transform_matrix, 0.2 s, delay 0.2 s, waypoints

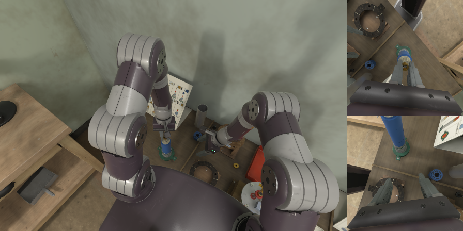R 358 38 154, -12 48 -87, 97 25 0, 70. L 307 208 228, -15 -7 -99, -42 91 0, 17. Base. Head 24 56. Camera 8 30 925, 51 23 -83, 41 -91 0
right matrix: -0.216 0.969 -0.120 0.358 0.844 0.247 0.477 0.038 0.492 0.001 -0.871 0.154; gripper: 0.070
left matrix: -0.895 -0.421 -0.149 0.307 -0.415 0.907 -0.071 0.208 0.165 -0.002 -0.986 0.228; gripper: 0.017
base: 0.000 0.000 0.000
head: 0.419 0.977

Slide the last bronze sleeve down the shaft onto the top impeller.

right matrix: -0.180 0.981 -0.078 0.434 0.877 0.196 0.438 0.068 0.445 0.011 -0.895 0.096
left matrix: -0.891 -0.429 -0.147 0.306 -0.423 0.903 -0.070 0.208 0.163 0.000 -0.987 0.209; gripper: 0.014
head: 0.415 0.978
